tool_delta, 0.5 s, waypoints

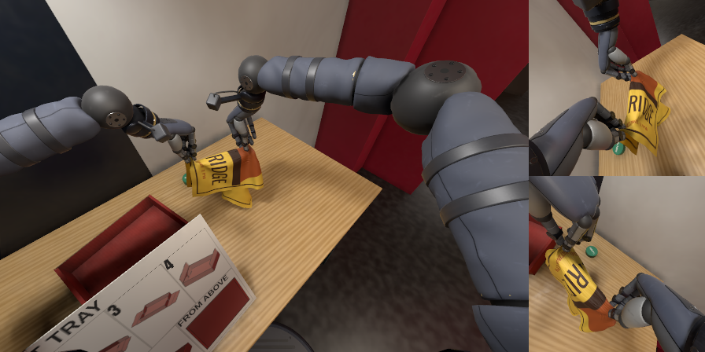R -60 408 476, 18 96 -22, -61 28 74, 0, tips 15 38 125, 21 53 126, 3 51 127, -13 47 122, -28 49 109. L -205 394 413, 0 100 0, -53 0 -85, 0, tips 16 -41 125, 24 -54 127, 4 -51 125, -13 -47 122, -28 -49 109. Base. Head 0 49. Camera 1442, 0 75 66, 100 0 0

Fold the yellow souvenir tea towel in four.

R450496541508499499500t503532484i498481492m501489494r500501500l500501500 L528458530500500500500t503468484i495521491m501508496r500500500l500500500 B500500500 E500501
